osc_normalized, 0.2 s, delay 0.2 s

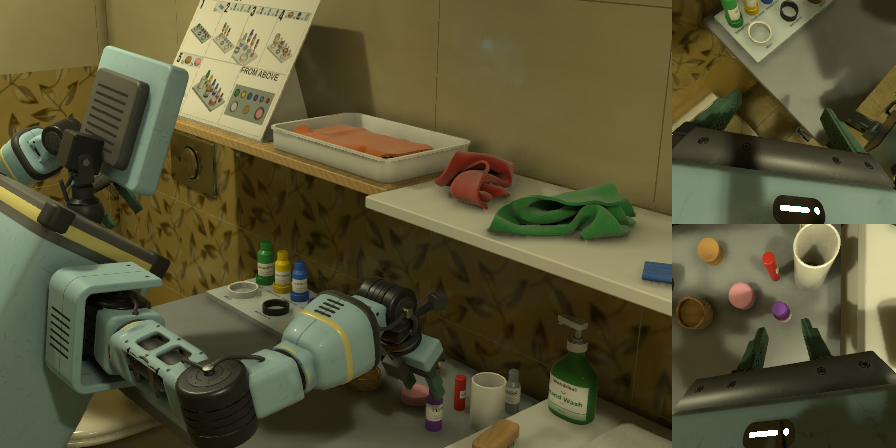R 472 -555 94, 50 9 -86, 18 -98 0, 47. L 354 257 206, 35 -51 -79, -82 -58 0, 110. Base. Camera -514 -1551 832, 60 74 -31, 78 -63 0

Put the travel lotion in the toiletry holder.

[0.028, 0.008, -0.031, -0.005, 0.004, 0.000, 0.15, 0.000, 0.000, 0.000, 0.000, 0.000, 0.000, -1.00, 0.000, 0.000, 0.000]
